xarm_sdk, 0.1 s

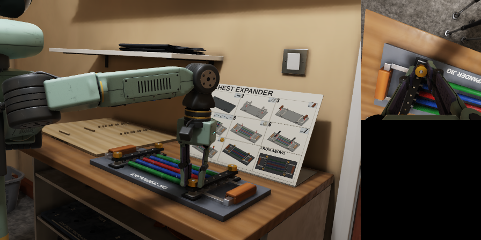R 433 -476 66, -1 0 -100, -32 95 0, 26. Base. Camera -174 -944 354, 75 64 -19, 66 -75 5
arm.set_servo_cartesian([433.2, -476.1, 65.7, 179.9, -0.3, -161.6])
arm.set_gripper_position(182)
base.move(0.0, 0.0, 0.0)

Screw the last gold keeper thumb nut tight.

arm.set_servo_cartesian([434.6, -476.1, 66.7, 179.9, -0.3, -187.6])
arm.set_gripper_position(109)
